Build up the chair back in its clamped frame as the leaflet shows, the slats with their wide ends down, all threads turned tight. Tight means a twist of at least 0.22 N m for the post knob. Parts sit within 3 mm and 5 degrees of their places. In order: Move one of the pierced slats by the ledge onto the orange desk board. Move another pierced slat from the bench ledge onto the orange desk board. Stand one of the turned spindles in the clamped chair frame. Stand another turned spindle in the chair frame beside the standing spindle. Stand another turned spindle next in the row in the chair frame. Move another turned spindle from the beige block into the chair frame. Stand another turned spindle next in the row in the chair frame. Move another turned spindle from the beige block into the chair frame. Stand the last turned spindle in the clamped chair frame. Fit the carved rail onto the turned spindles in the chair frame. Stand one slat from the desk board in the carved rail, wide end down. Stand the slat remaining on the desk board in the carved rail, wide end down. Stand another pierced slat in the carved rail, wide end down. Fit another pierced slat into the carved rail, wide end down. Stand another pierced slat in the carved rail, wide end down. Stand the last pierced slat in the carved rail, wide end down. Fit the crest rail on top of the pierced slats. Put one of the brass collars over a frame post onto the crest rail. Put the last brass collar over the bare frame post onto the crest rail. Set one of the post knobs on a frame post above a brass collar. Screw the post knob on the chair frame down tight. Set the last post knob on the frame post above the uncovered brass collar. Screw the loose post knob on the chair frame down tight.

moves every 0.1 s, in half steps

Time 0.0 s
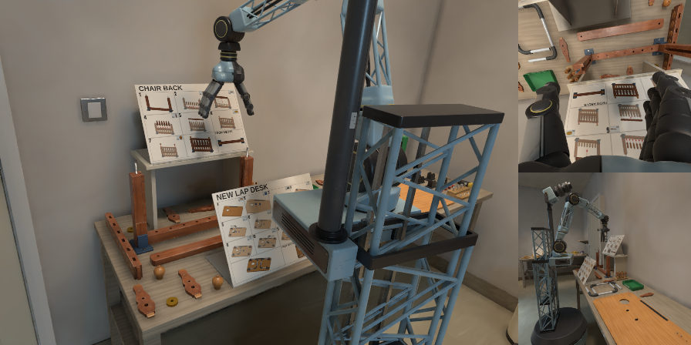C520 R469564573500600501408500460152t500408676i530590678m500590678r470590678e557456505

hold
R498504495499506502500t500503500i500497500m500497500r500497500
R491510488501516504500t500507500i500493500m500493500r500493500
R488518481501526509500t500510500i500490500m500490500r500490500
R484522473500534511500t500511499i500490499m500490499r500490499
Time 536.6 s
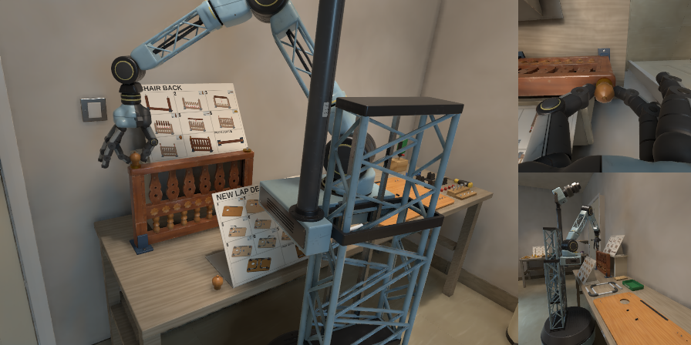C520 R398598524500600500409500458028t500473675i530595676m500524677r470598675e501473524

R503498497501590498500i500499500r500497501
R503498497501590498500
R505498498501588498500
R505500498501588498500
R503500497501590498500
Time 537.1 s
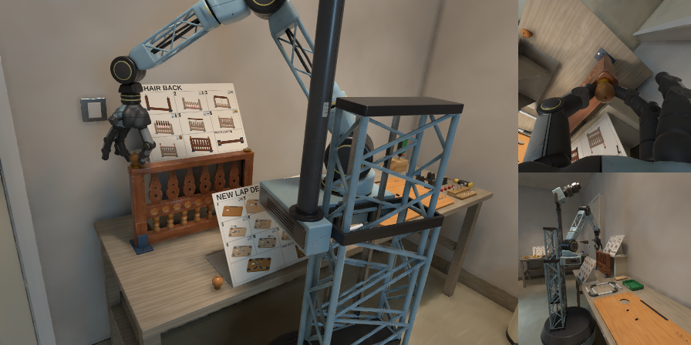C520 R398598524500600500409500540028t500474675i530594676m500525677r470596676e500472516

R503498497501590498500e495496462
R503500497501588498500
R503500497501572498500
R505498498500536500500
hold
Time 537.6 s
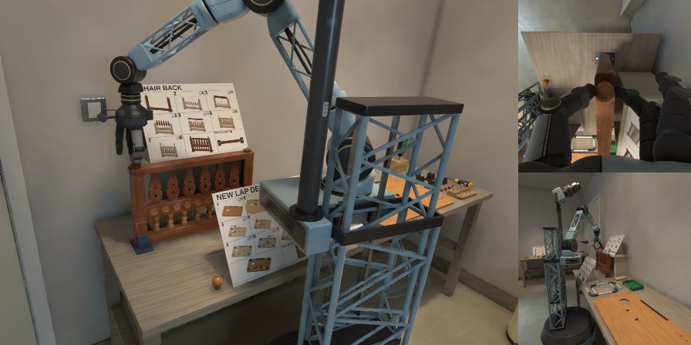C520 R398597524499600501447499585028t500474675i530594676m500525677r470596676e499471508

hold
R502498501500500500500
hold
hold
Rm500476491r500499500
R502500501500500500500
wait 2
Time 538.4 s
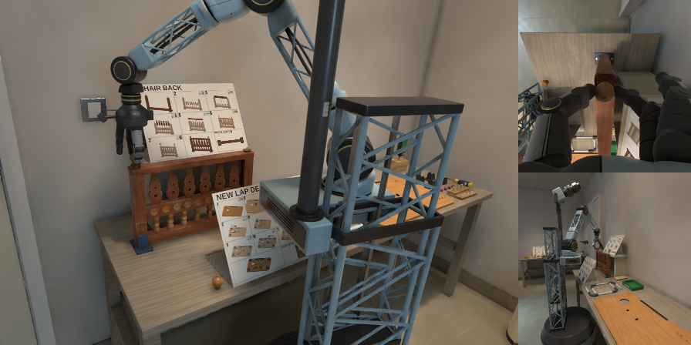C520 R398598525499600501447499585027t500474675i530594676m500524677r470594676e499471508

hold
hold
R503498499499496497500t500507498m500488496
R503498497499492497500t500501500m500499500
R505500498498492499500t500499500m500501500
R505500498500488500500
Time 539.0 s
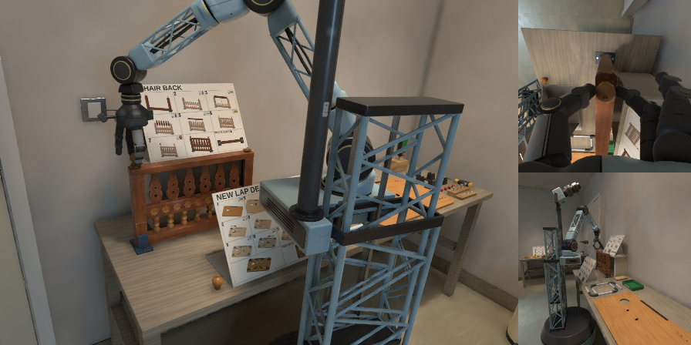C520 R399598524500600500443500582031t500473676i530594676m500528678r470594676e499471509

R503500499500458500500t500498500
R501498498500426500500m500499500
R500498500498412499500t500495500i500502499m500502499r500502499
R500498500500410500500t500495500i500515492m500503499r500514493
R500500500500410500500t500495500i500517491m500504499r500517491
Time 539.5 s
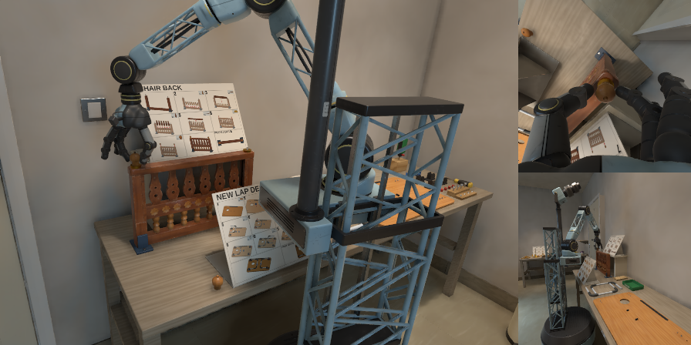C520 R399597524500600501403500524039t500468676i530602673m500530677r470602673e500471515

R502500501500410500500i500517490m500503500r500520488
R502500501498410499500i500515489m500501501r500517488
R500500500498410499500i500513490r500513491
R499500502500410500500i500510492r500508493
R500498500500410500500r500504496
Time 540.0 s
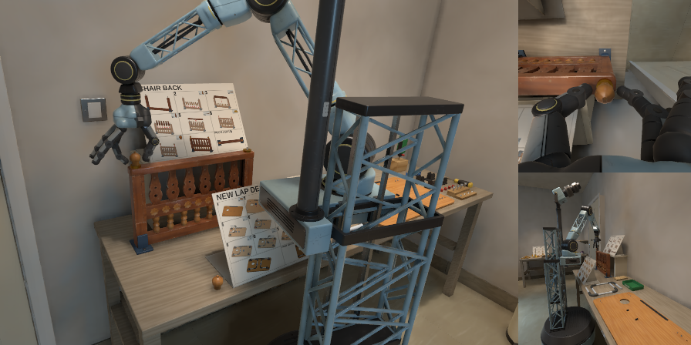C520 R399598524500600501419501442043t500466676i530622659m500532678r470623659e501473523

R502498501500410500500i500503498
R501498503499410502500r500502499
R502500501498410499500
R500500500498410499500
R498500499500412500500
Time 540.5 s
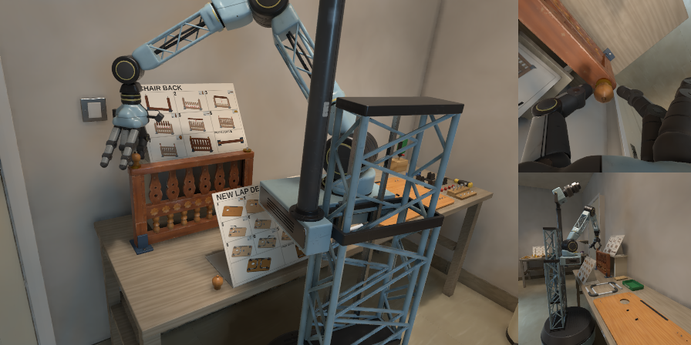C520 R399598524500600500491500400043t500466676i530625657m500532678r470625657e502475532

R500500500500412500500
R502500501500410500500
R501500503500410500500
R500498500500410500500
R500498500498408499500
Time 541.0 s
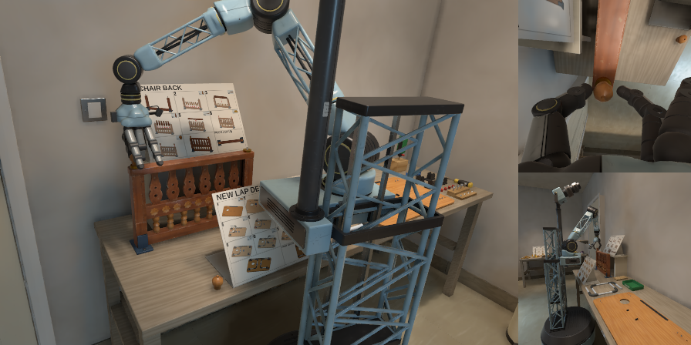C520 R399597524500600501570500428043t500466676i530625657m500532678r470625657e503478541

R500500500498408499500
R502500501500428500500
R500500500500466500500
hold
R500500500
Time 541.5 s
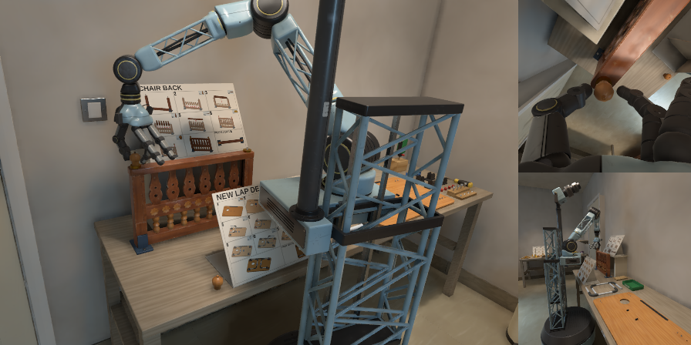C520 R399597524500600500593500463043t500466676i530625657m500532678r470625657e503481548

hold
Rt500503500m500496500
R501502498500502500500t500505500m500495500
R501502498500504500500m500495500
R501500498500506500500t500504500m500495500
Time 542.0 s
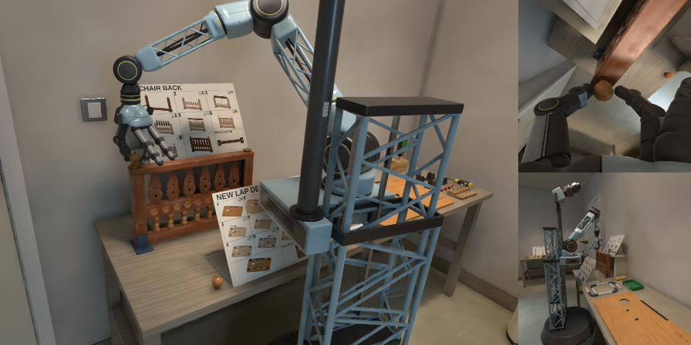C520 R399598524500600500592500461035t500469676i530625657m500527678r470625657e503481548

R503498499500506500500t500501500m500497499
R502500501500508500500t500506498i500498502m500491497r500497502
R502500501500528500500t500511496i500494505m500484494r500494505
R502500501500562500500t500515495i500491508m500480492r500491508
R501498498500586500500i500491507m500482493r500492506
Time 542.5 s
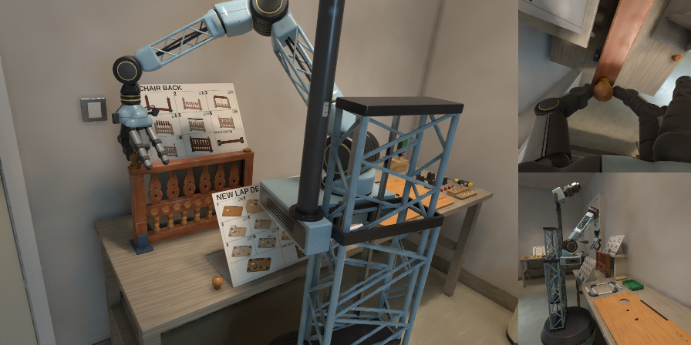C520 R399598524501600500574500432028t500470675i530618663m500522676r470616665e503480545

R501498498502594501500t500516495i500492506m500481493r500494504
R503498499502596501500i500492506r500495504
R503498499500594500500i500492505r500493505
R503498499500592500500i500492505r500493505
R503498499500592500500i500495503r500497502
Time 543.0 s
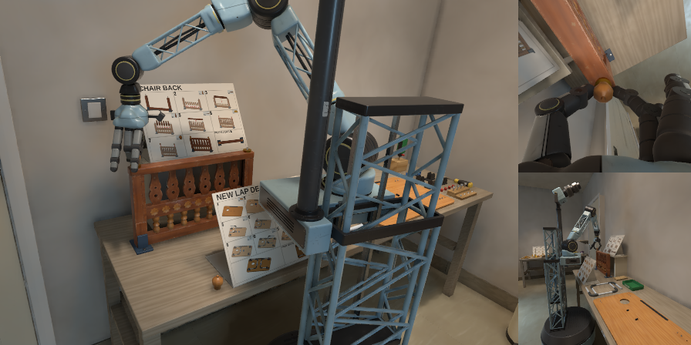C520 R399598524500600500495500400028t500471675i530606671m500522676r470606672e502476534

R503498499500592500500i500494503r500501499
R503498499500592500500
R497498501502592501500
R495498502502592501500i500495502
R497498503502592501500
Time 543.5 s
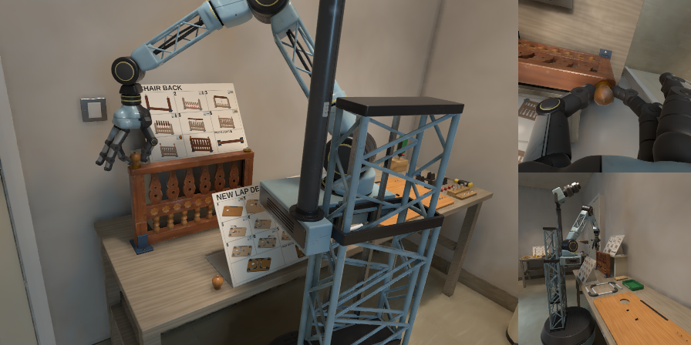C520 R399598523500600500421500438026t500473675i530599674m500522677r470604673e502473525

R499496504502592501500t500513496i500495502m500480493r500504497
R497496508500592500500
R496496511500592500500
R499496515503590499500t500509497i500498501m500483493
R501498513503570499500
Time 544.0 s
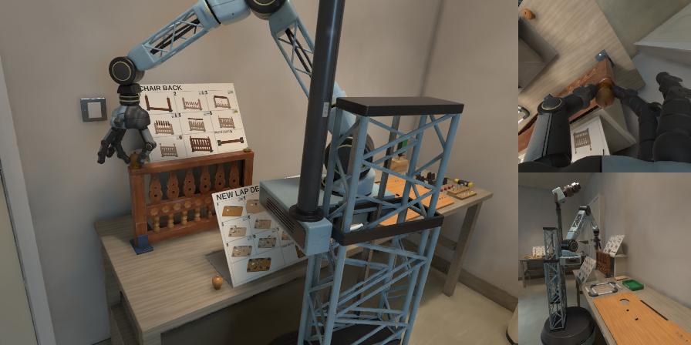C520 R398598521500600500401500516022t500477674i530595676m500522677r470602674e500472517

R505498517502546501500t500507498m500484494
R503498503500498500500t500505498m500487495
hold
hold
Rt500508498m500485495
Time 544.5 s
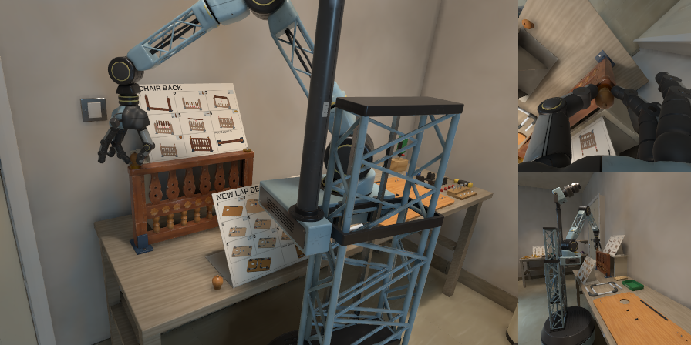C520 R398598521500600500402500519021t500477674i530594676m500521677r470602674e500472516

R504498506
Rm500484495
R502498505500508500500t500513496i500501500m500476491r500507496
R502498505500520500500t500513495m500475489
R504500506500526500500m500475490r500506496
R505498508501528498500t500511496i500499500m500478491
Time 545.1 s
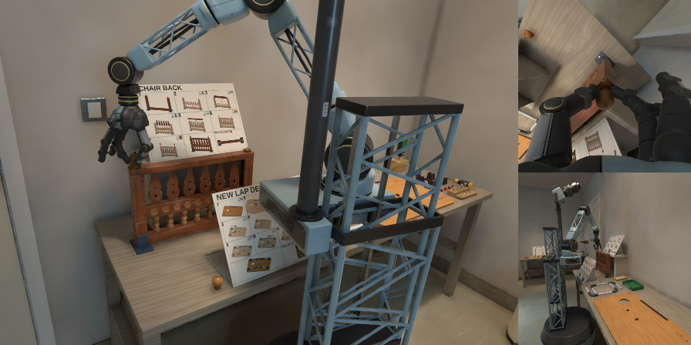C520 R398598521500600500405500531016t500480674i530595676m500520677r470606672e500472515

R507498509501528498500t500508497m500482493
R507498509501528498500t500505499m500484495
R509498512501528498500t500503499m500486495
R510498512501528498500t500501500m500488496
R512500515502524501500t500499500m500491497
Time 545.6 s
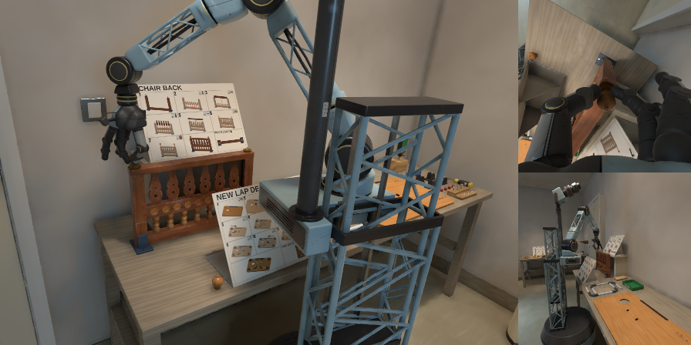C520 R397598520500600499416500554015t500482673i530594676m500520677r470604673e499472512

R512500515503518499500t500497501m500494498
R504498501498492499500i500502499r500505497
R501498496498486499500i500503499r500506496
Ri500503499
R503498497i500503499m500493498
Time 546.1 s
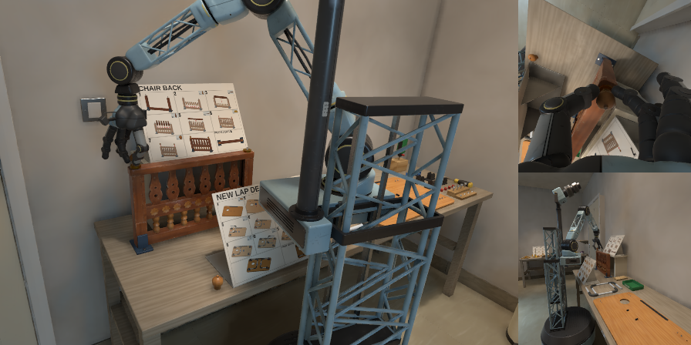C520 R397598521500600499416500554020t500479674i530597675m500522678r470607671e499472513

Rm500492498
R502500501t500501500i500499500m500490497 B500500500
Ri500498501r500502498
Rt500503500i500498501m500489497
Ri500498501
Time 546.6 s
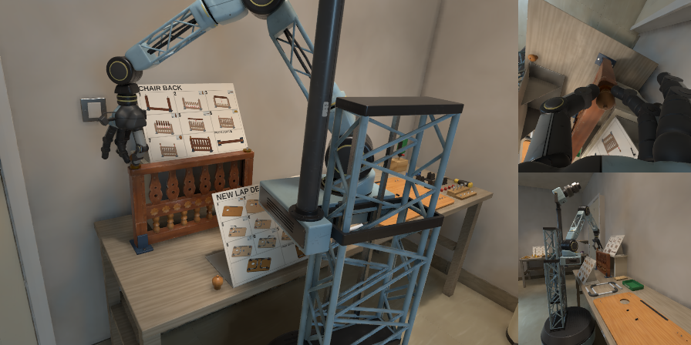C520 R397598521500600499416500554019t500479675i530597675m500521678r470604673e499472513

Rt500502499m500491497r500505497
Rt500501500i500499500m500496499r500503498
Rt500499500i500501500m500500499r500501499
Rm500501500
Rt500498500
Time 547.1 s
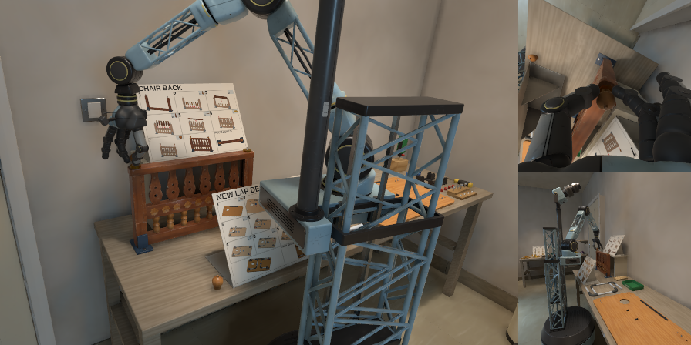C520 R397598521500600499416500554021t500479675i530597676m500524678r470604672e499472513

Rt500498500m500501500
Rt500496500i500503498m500501500r500503498
Rt500493500i500508496m500505499r500506496
Rt500489501i500516491m500509500r500512492
Ri500516490m500509500r500514490
Rt500493501i500517487m500505500r500513490
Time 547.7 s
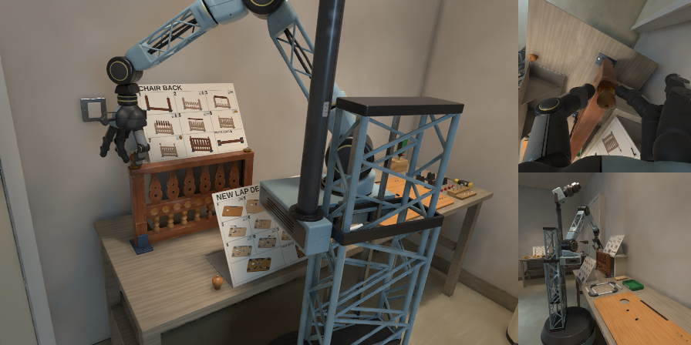C520 R397598521500600499416500554038t500469675i530610668m500531678r470615665e499472513

Rr500509493
Ri500510492r500506495
R502498501
R504498501t500499500
R506496506500494500500r500501499
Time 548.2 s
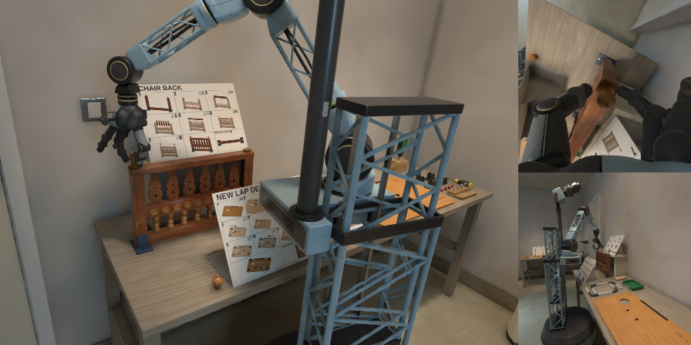C520 R397598521500600499416500554043t500466676i530624657m500533678r470624658e499472513

R506496513502486501500
R507496515502478501500
R507496515500468500500
R505498510500448500500
R502498505500424500500
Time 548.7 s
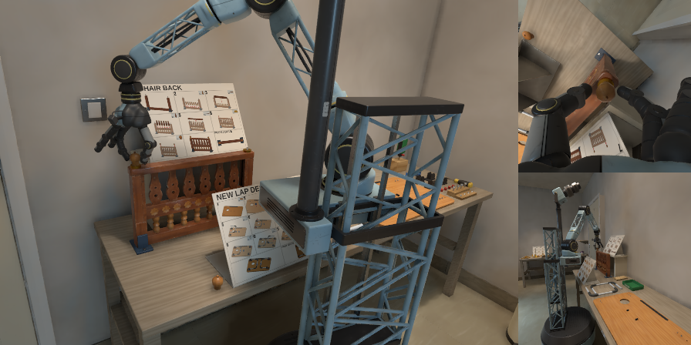C520 R399597524500600500404500528044t500466676i530624657m500533678r470624657e501471516

R502500501500412500500
R502500501500410500500
R500500500500408500500
R500498500499408502500
R499498502499408502500
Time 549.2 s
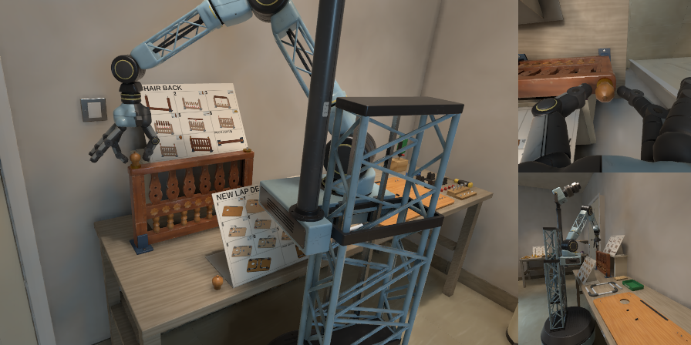C520 R399597524500600500416500446044t500466676i530624657m500533678r470625657e502472524

R501498503500410500500
R500500500500438500500
R501500498498474499500
hold
hold
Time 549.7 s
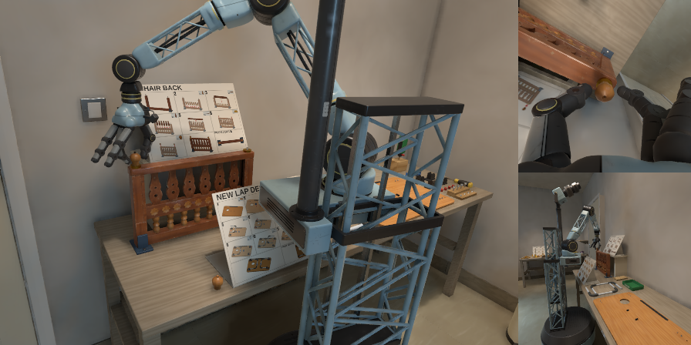C520 R399597524500600500449500414044t500466676i530624657m500533678r470625657e502474529

R499502502t500501500
R499502504500502500500t500504500m500496500
R499502502500504500500t500508500m500493500
R500500500t500505500m500490500
R500498500502504501500t500505500m500495500
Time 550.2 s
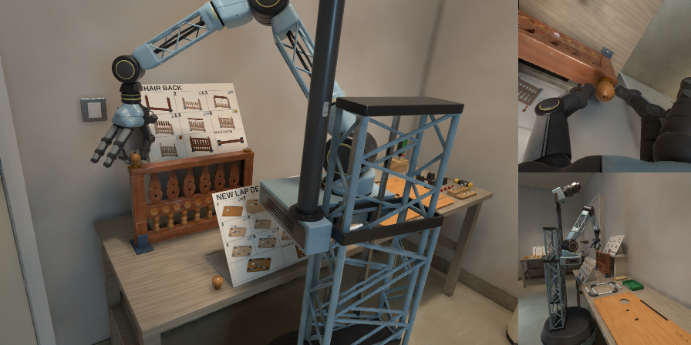C520 R399597525500600500448500415033t500471676i530624657m500527678r470625657e502474529

R500498500502504501500t500505500m500501500
R500500500500506500500t500504499m500494498r500499501
R502500501500510500500t500510496i500494505m500483494r500496504
R500500500500522500500t500516494i500493506m500473490r500493506
R500500500500532500500t500517494i500493506m500472489r500492507
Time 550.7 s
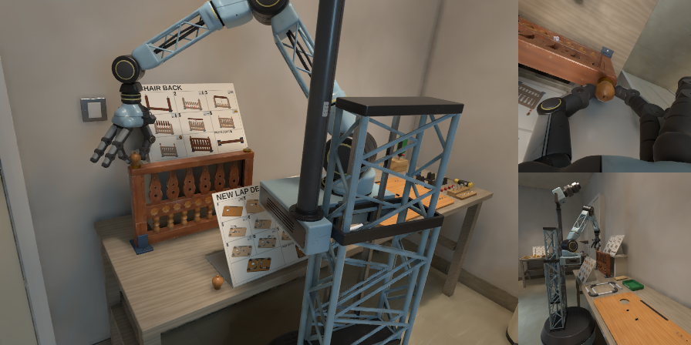C520 R398597525500600500439500421029t500473675i530620661m500525678r470621660e502473528

R502498501500536500500t500517494i500492506m500472489r500492506
R502498501500536500500i500492506r500492506
R500498500500528500500i500492506r500492506
R500498500500518500500i500492505r500492505
R502500501500496500500i500492505
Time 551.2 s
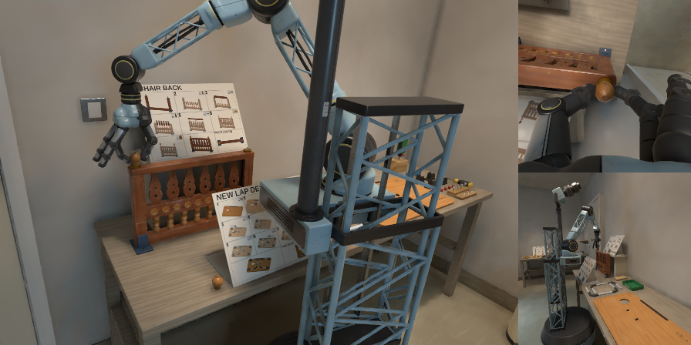C520 R398597525500600500421500439029t500473675i530609669m500525677r470610669e502473525

hold
Ri500493504r500495503
Rr500494503
hold
Rt500511496i500499500m500482494r500498501
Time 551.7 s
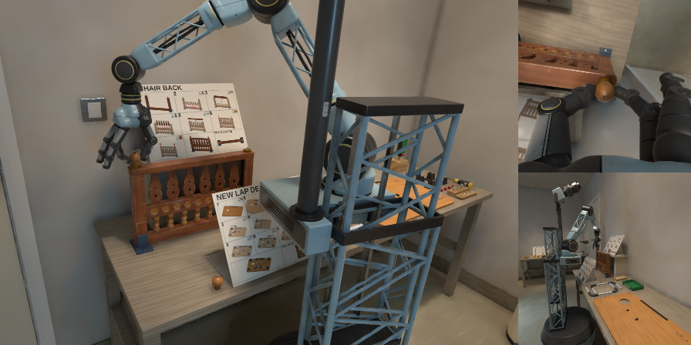C520 R398597525500600500424500435029t500473675i530600674m500526678r470601674e502473526

Rt500503499i500502499m500495499r500503498
Rt500499500m500501500r500504498
R500500500500500500500
R500500500t500499500r500502499
Rt500499500m500500499
R500492500t500496500m500503500
R500472500t500491500i500509494m500508500r500509495
R506460496500502500500t500490500i500514491m500508500r500514490
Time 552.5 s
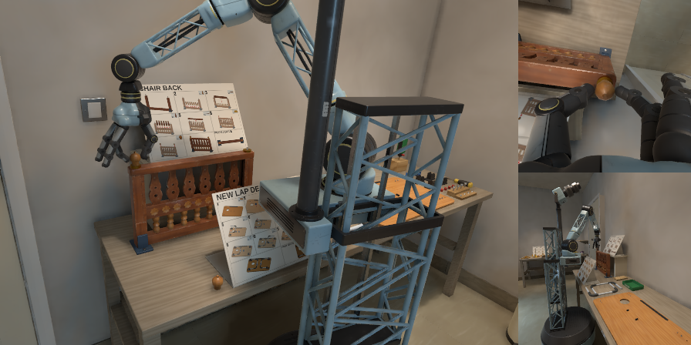C520 R398595525500600500424500435038t500468676i530604672m500530678r470606671e503472526

R523468483500510500500t500494500i500518488m500505500r500513490
R539494468500518500500i500514490r500506495
R556528457501524498500i500509493r500506496
R566554452501528498500
R568566453500530500500i500503497r500505496
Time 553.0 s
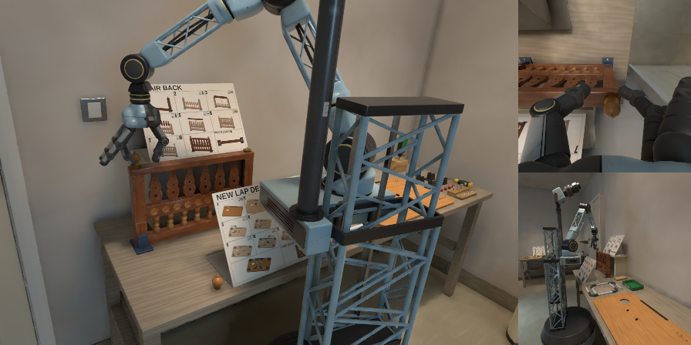C520 R410597516500600500414500450049t500462676i530623659m500535678r470617664e509467519

R570570453500532500500r500507493
R570570455500532500500i500503497
R570570455500530500500i500504496
R569570457500530500500r500505496
R569570457500530500500r500505496
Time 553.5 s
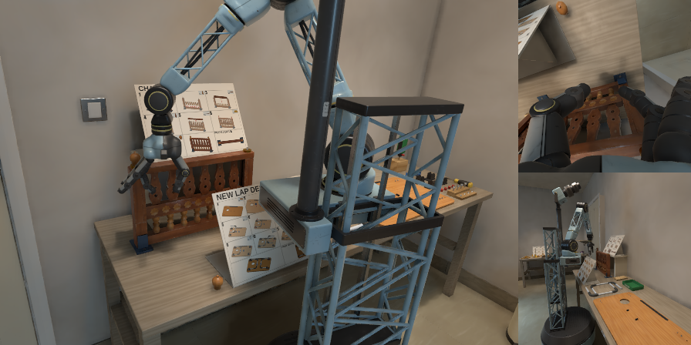C520 R429617504500600500403500478049t500462676i530622660m500535678r470620661e511465512

R567570456500530500500
R570570455498530499500r500503497
R570570455498530499500
R569572457501530498500
R569572457501530498500
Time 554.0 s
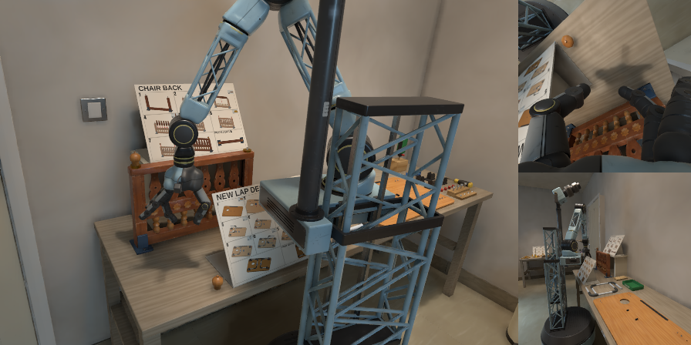C520 R448636492500600500400500507049t500462676i530622660m500535678r470624657e505467504

R567570456500530500500
R567568456500528500500
R564566457500528500500
R561562461500526500500
R555556467500524500500
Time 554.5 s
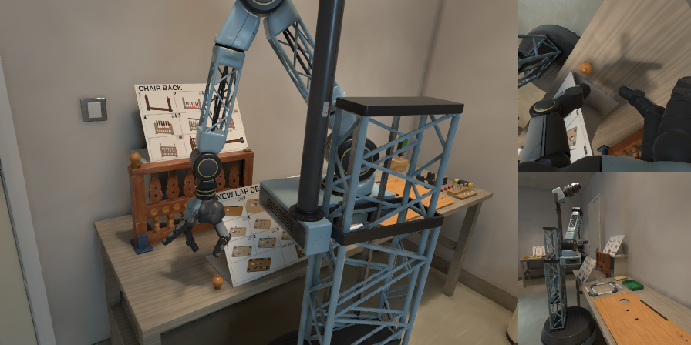C520 R465655480500600500406500533049t500462676i530622660m500535678r470625657e495473489

R547548470500520500500
R539540476500516500500
R530530481500512500500
R522522487500510500500
R512512491
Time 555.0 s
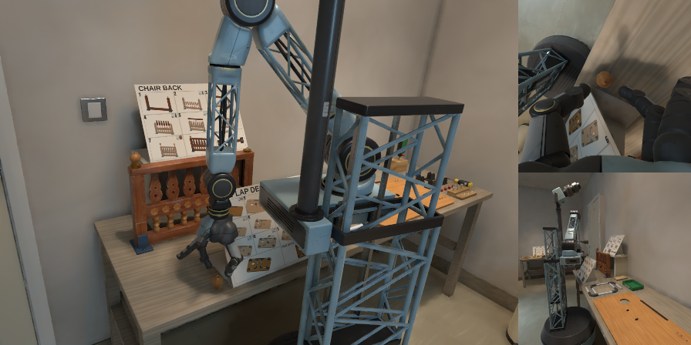C520 R475665474500600500412500547049t500462676i530622660m500535678r470625657e488480477

R503502497
hold
hold
R498516499
R498530499
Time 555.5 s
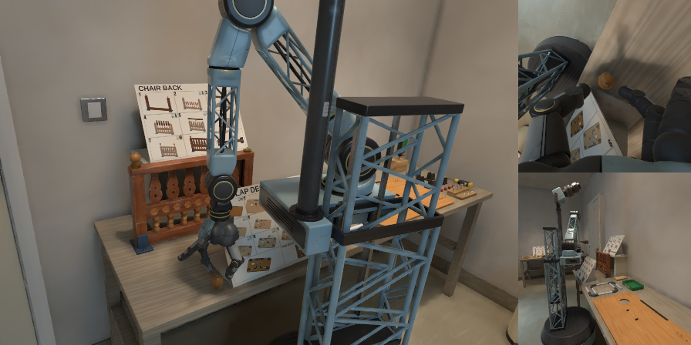C520 R475667473500600500412500547049t500462676i530622660m500535678r470625657e486482477

R497538501
R497534501
R497530501
R498522499
R500512500
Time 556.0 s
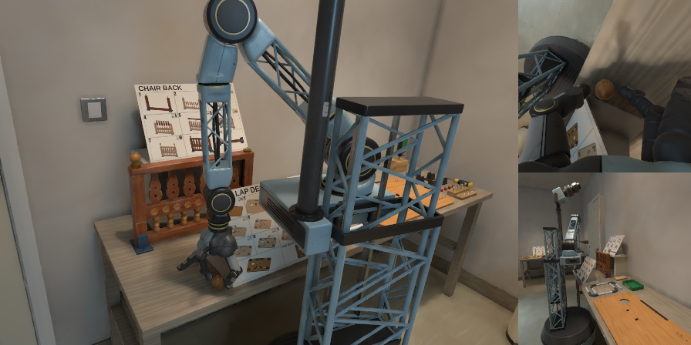C520 R474675474500600500412500547049t500462676i530622660m500535678r470625657e478490475

hold
hold
hold
R500500500498500499500t500503500i500503497m500497500
Rt500507500m500494500
